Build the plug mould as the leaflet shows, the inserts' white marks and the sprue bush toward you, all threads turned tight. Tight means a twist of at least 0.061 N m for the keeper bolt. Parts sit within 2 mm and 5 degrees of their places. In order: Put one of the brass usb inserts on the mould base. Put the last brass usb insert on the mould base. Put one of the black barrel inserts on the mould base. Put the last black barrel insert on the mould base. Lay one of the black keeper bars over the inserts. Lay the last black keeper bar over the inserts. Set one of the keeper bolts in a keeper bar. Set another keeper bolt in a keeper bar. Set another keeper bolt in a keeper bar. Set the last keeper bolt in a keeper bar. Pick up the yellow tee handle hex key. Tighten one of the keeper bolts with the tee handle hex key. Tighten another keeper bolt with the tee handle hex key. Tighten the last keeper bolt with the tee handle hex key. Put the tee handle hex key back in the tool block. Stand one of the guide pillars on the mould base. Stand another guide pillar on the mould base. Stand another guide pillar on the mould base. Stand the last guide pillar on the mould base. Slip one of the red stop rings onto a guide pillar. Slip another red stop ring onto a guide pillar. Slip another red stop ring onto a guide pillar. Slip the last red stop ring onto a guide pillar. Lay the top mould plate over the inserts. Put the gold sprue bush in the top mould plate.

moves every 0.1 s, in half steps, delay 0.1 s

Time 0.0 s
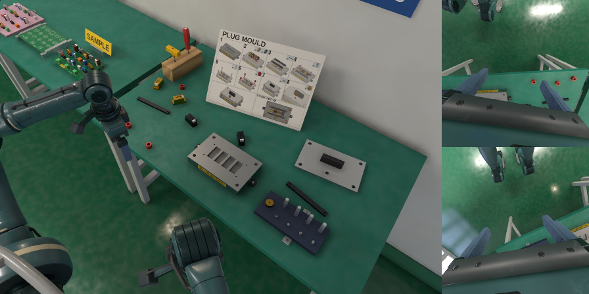C552 R490663294500600501443500582110e512621223 L429675391500600500443500582110e360636363

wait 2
L502494502502502498500
L502486504504504496500
L503478508509508493500
L505468513511510489500
L505458515515512487500
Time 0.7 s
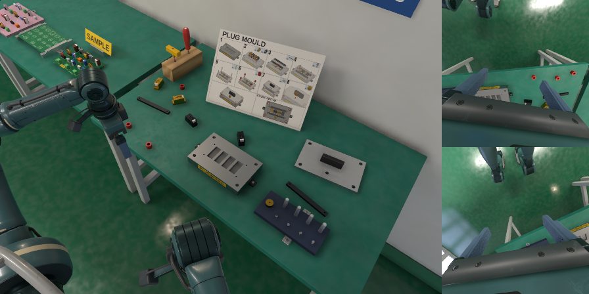C552 R490663294500600500443500582110e512621223 L429670393506600506448498585110e359636362

L505448515519516488500
L502440516523518486500e485490485
L500432520528518485500e480492482
L496426522534520485500e478496482
L492420523539520488500e476496480
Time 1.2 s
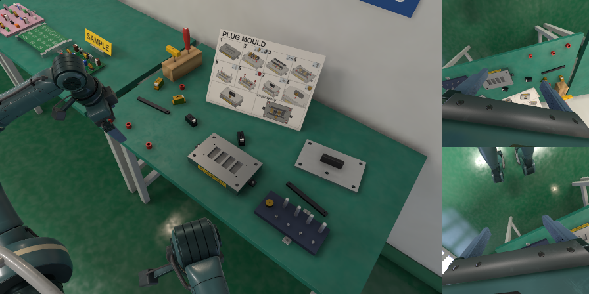C552 R490663294500600500443500582110e512621223 L429652398521594528462482591110e354634358

L487418527547518490500e474498479
L483418531555516495500e472498477
L481426534560512502500e472498475
L483438535562508508500e474498475
L485454531559504514500e476500478
